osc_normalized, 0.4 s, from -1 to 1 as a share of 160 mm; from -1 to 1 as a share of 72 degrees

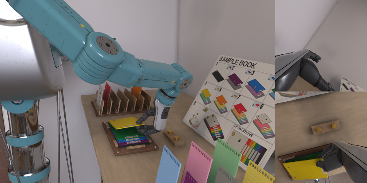R 386 -149 52, -56 72 -41, 8 -44 -89, 0, tips 15 42 123, 21 52 125, 6 54 126. L 347 293 286, 54 -84 -6, -80 -49 -34, 96, tips 15 12 123, 21 -106 124, 4 -106 125. Base. Camera 152 -943 384, 27 93 -25, 96 -28 -1

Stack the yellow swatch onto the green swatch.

[0.005, -0.003, -0.022, -0.028, -0.024, 0.000, 1.00, 0.000, 0.000, 0.000, 0.000, 0.000, 0.000, 0.004, -0.012, -0.008, 0.000, 0.000, 0.000, 0.000, 0.000, 0.000, -1.00, 0.000, 0.000, 0.000, 0.000, 0.000, 0.000, 0.000, 0.000, 0.000, 0.000, 0.000, 0.000]
